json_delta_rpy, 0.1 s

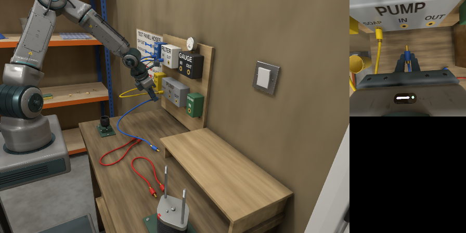R 593 69 171, 47 -1 -88, -2 -100 0, 15. Camera 127 -888 582, 47 77 -43, 86 -51 5

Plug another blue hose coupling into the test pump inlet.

{"arm": {"position": {"x": 9.4, "y": -0.2, "z": -0.6}, "grip": 0.00}}
